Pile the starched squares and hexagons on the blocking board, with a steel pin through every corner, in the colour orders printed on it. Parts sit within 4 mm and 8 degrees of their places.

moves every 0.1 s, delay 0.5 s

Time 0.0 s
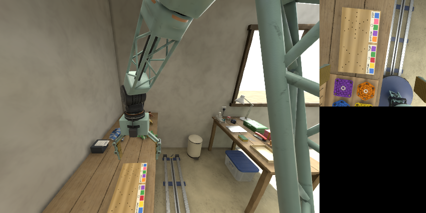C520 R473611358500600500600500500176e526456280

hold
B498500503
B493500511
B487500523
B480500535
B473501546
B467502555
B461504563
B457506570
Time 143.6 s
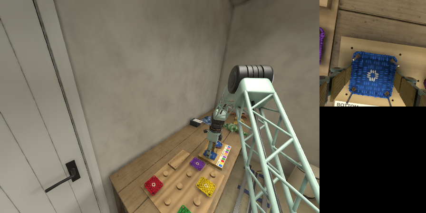C520 R615683442500600500568500573098e591513364

hold
hold
R500491500
R500476500
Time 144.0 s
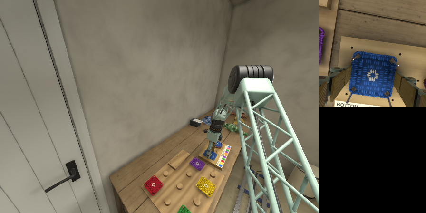C520 R615683442500600500568500573098e591513364

R496465493
R489465481
R482474468
R477484459499501500500
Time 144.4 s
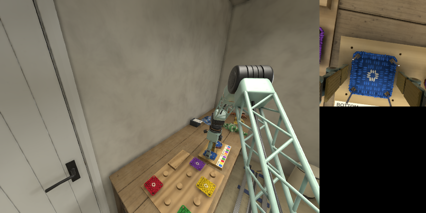C520 R615683442500600500568500573112e591513364

R474493454
R473497452
R474498451498501501500
R474499452
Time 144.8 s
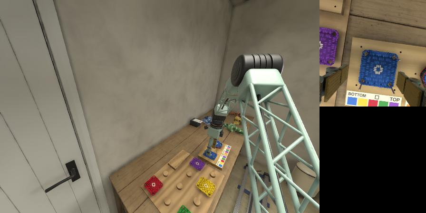C520 R612670437500600501568499573112e589504357

R473500452498501501500
R473500452
R473501452
R474503452497501501500
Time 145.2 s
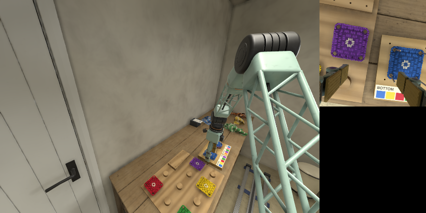C520 R602666418501600502569498572112e582491346

R475508454
R476515457498501501500
R481522466
R488525478
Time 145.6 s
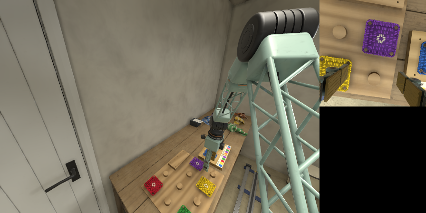C520 R591666397501600502570498571112e576482336

R495521490
R499511497
R500502499
hold
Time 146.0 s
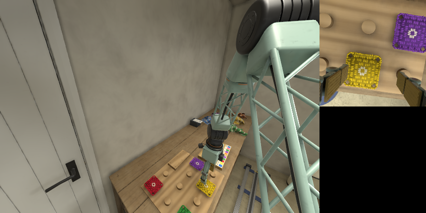C520 R580671378501600502571498570112e571478331

hold
R500507499
R500514498
R500516499
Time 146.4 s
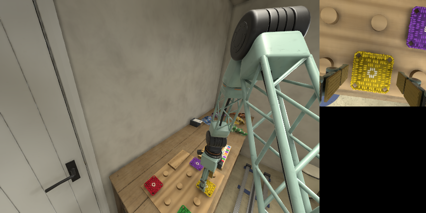C520 R578678374500600501571499570112e571481336

R500511499
R500505500
hold
R500500500
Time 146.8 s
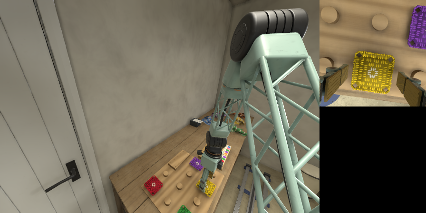C520 R578679374500600500571500570112e571482337

hold
R500500500500500500481
R500500500
hold
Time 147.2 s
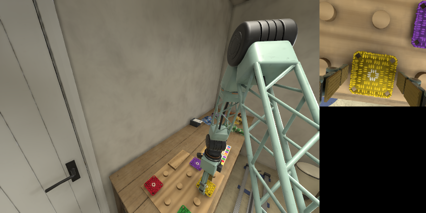C520 R578683374500600500571500570112e572486341

hold
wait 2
R500498500500500500493
R501487501500500500504
R502474504
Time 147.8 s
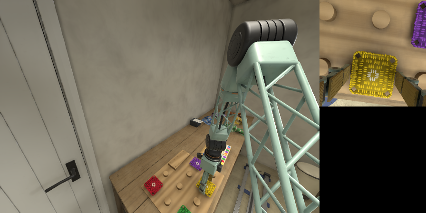C520 R578684374500600500571500570099e572486341

R508465514
R514465526
R520472537
R523481543500499500500
R526489546
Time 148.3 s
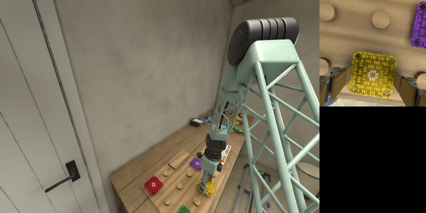C520 R578682374500600500571500570098e572484339

R526493547501499499500
R526496548501499499500
R527498548
R527500548502499499500
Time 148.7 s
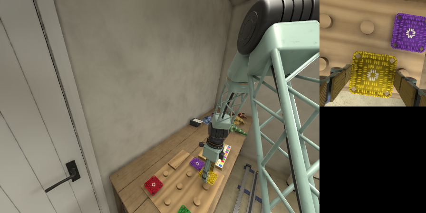C520 R583667384500600500571500570098e573478331

R526501547
R526502547502499499500
R526503546
R524504545503499499500
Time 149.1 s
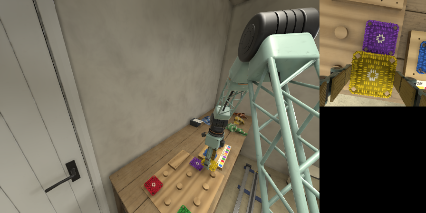C520 R594663403499600498570502572098e578483337

R522505540
R517508530
R512510521
R505507510
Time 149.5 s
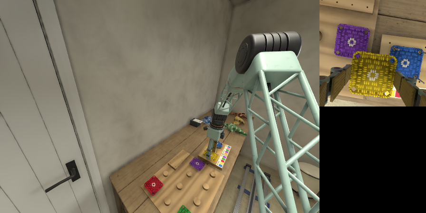C520 R605663423499600498569502573098e584493347

R502503503
hold
hold
R499507500
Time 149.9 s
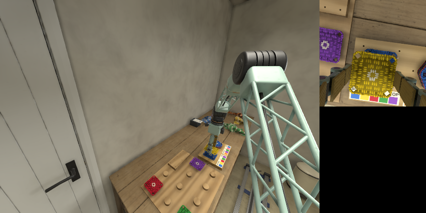C520 R614665440499600498568502573098e589503356

R499514500
R500518500
R500518499
R500521500
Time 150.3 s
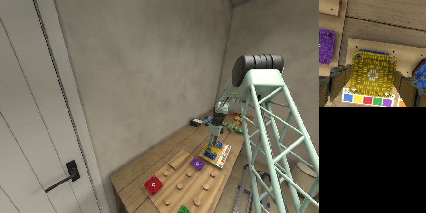C520 R616667442500600501568500573098e590505357

R500523500
R500518500
R500512500
R500506500
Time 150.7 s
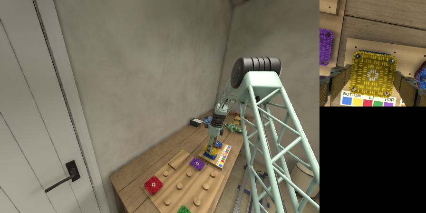C520 R615672442500600500568500573098e590507359

hold
hold
hold
R500500500499499500514
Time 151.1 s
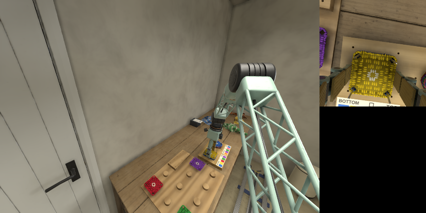C520 R615680442500600500568500573098e591512363

hold
R500501500500500500500
hold
hold
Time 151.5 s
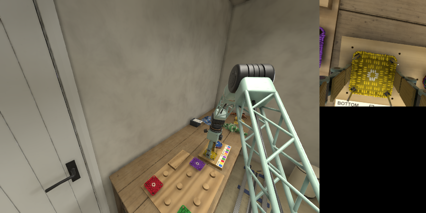C520 R615682442500600501568500573098e591512363

hold
R500495500
R500485500
R500474500
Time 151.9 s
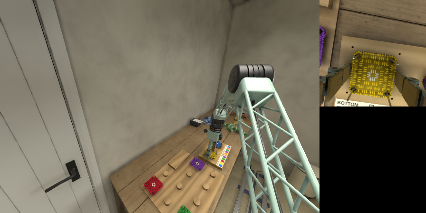C520 R615682442500600500568500574112e591513364

R500465500
R500463500
R500465500
R500474500
R500487500
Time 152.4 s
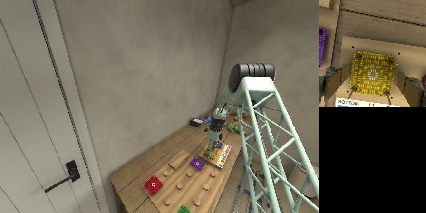C520 R615679442500600500568500573112e591511362

hold
hold
hold
B498501502
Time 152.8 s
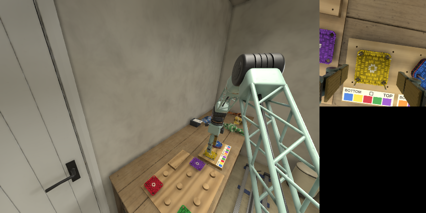C520 R616664442500600501568499573112e589503356

B492508511
B482519524
B471530537
B464539547
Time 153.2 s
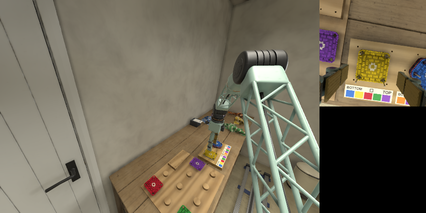C520 R616661442500600500568500573112e589502355

B462544551
B465544551
B470541546
B478533536
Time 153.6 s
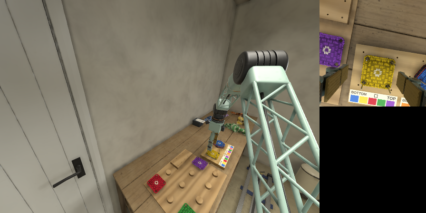C520 R615661442499600500568501574112e589502354

B487521523
B495508509
hold
hold
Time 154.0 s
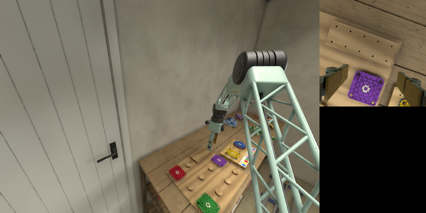C520 R616661442500600500568500574112e589502355

hold
hold
hold
R490503494500501500500
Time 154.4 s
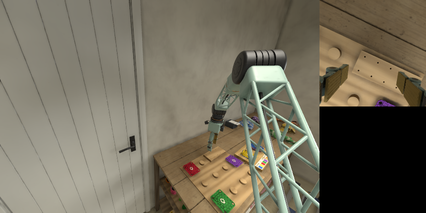C520 R616661442502600500568499573112e588502355

R480506487500503500500
R469508479500505500500
R463510476500506500500
R458511473500506500500
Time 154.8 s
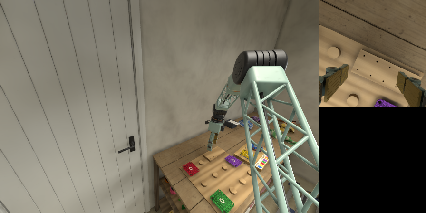C520 R616661442500600500568500574112e589502355

R457512472499506500500
R458512471499507501500
R458513472499507501500
R458512472499506501500
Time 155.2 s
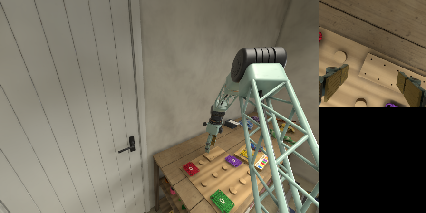C520 R608663437500600500571500571112e585499353

R457512472499506501500
R459513473499506502500
R461513475499506502500
R468511478498505502500
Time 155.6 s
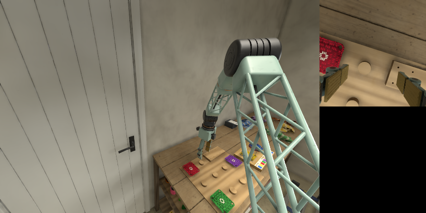C520 R590668425501600501577498563112e575494350

R475508484498504501500
R487504491
hold
hold
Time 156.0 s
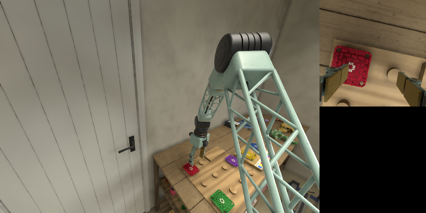C520 R572674414502600501583498556112e565490348

hold
R501507501500500501500
R502514502
R502516502
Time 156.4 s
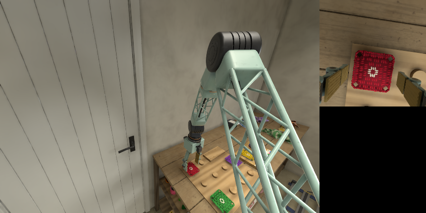C520 R562677406502600501586498550112e558490348

R501512500
hold
hold
hold
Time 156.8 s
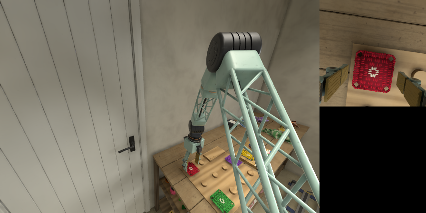C520 R562678407500600500586500551112e559491349

hold
R500501500500500500481
hold
hold
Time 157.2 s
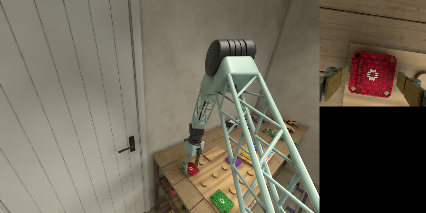C520 R562684407500600500586500551112e559494352

hold
hold
hold
R500497500
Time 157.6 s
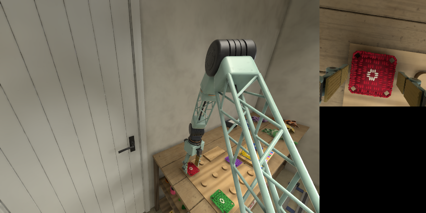C520 R562684407500600500586500551112e559494352

R501485501500500500493
R505472502500500500504
R518464504
R532465507
R543472510
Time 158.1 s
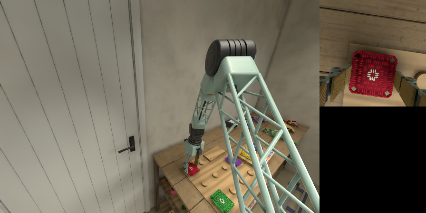C520 R562684407500600500586500551098e559494352

R550481512
R554490513
R554495513
R554498513501499498500
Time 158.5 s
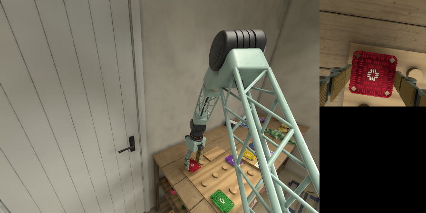C520 R566673408500600501586499551098e561488346

R555499513501499498500
R555500513
R555501513
R555501512
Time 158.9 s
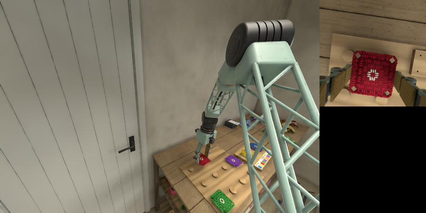C520 R585664412499600500586501551098e573486342

R555501512500499498500
R555502513
R555502513
R555502513
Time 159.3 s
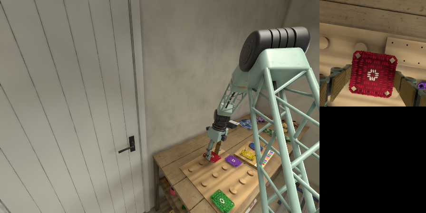C520 R608663418498600500586502552098e586490343

R555501513
R555501513501499498500
R555501513
R555502514
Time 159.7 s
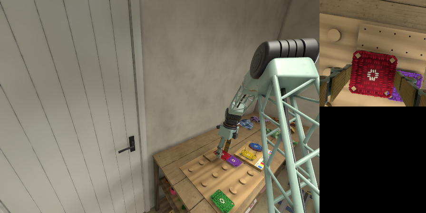C520 R631663424498600499585502552098e599497346

R554502513
R554502513
R555502513502499498500
R552504513
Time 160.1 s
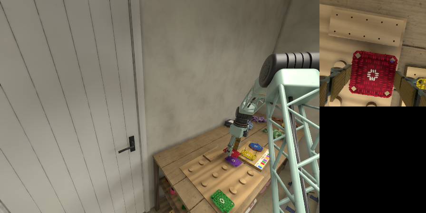C520 R655663429498600499585502553098e612505349

R548506512
R536509509501500498500
R525511506
R512508504
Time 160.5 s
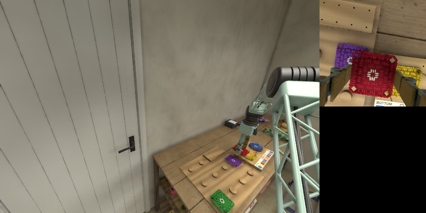C520 R678663435499600499585502553098e625516351

hold
hold
hold
R499507500
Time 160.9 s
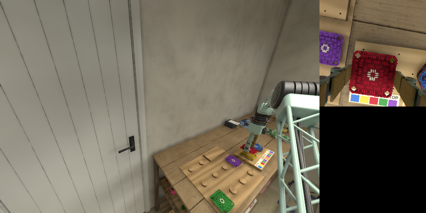C520 R697665439498600499584502554098e636530354

R500515500
R500526500
R500531500
R500526500
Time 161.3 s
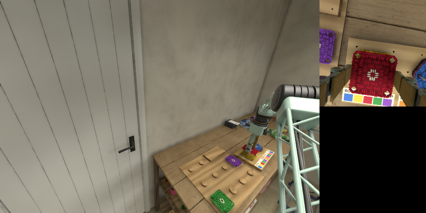C520 R701667440500600500584500554098e637532354

R500516500
R500505500
hold
hold
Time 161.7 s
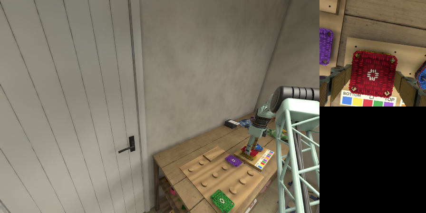C520 R700673440500600500584500554098e638535356

hold
R500500500500500500514
hold
hold
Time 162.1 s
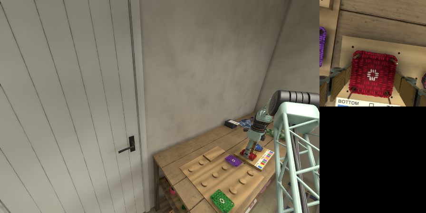C520 R700681440500600500584500554098e639538357

hold
R500497500
R500484500
R497471498
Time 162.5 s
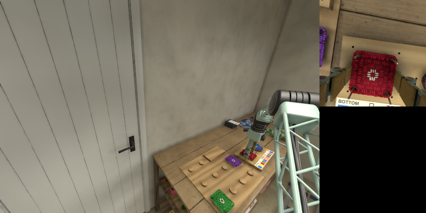C520 R700680440500600500584500554098e639538357

R484468487
R471476476
R461485468
R459491467
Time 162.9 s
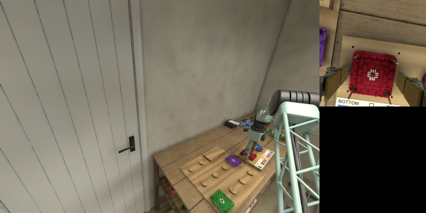C520 R700680440500600500584500554112e639538357

R458496466499501501500
R458497465
R458499465
R457500465
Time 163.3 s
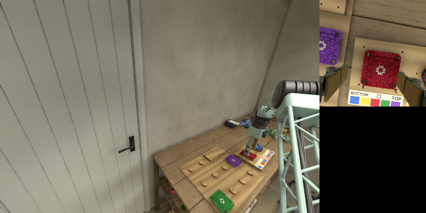C520 R694669435501600501584499554112e634525352

R457500465
R458500465498501502500
R458500466
R458500466
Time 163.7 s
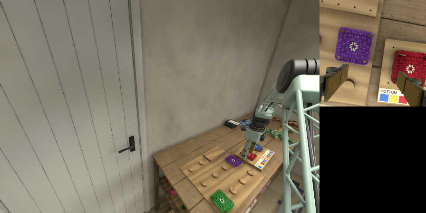C520 R677666421502600502585497553112e624507343

R458500466
R458500465498501502500
R457501465
R458500466
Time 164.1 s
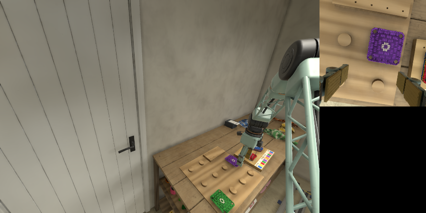C520 R658666406502600502585497553112e614495336

R458501466
R458500466
R458500466498501502500
R458501465
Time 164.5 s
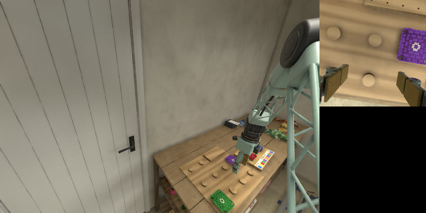C520 R640666391502600502585498552112e605486329

R458503466
R459505466
R461511468
R465518471498501502500
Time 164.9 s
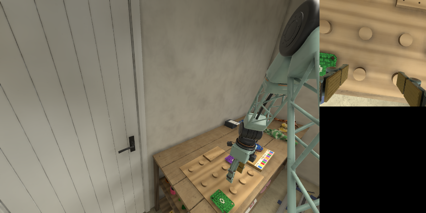C520 R622666376502600502586498551112e595478323

R475525480
R487525489
R496516496
R499506499
